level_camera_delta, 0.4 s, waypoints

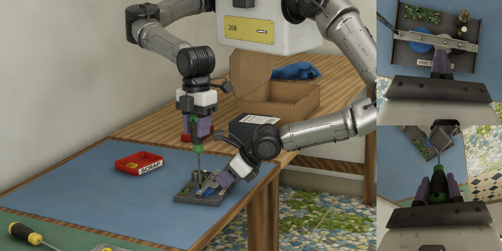R -4 506 1492, -3 100 -3, 75 0 -66, 32. L 58 673 1548, -67 70 26, 36 0 93, 0. Base. Camera 707, -2 31 95, 100 5 0

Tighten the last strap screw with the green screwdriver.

R500500500500395500468 L501506502500500499501 B500500500
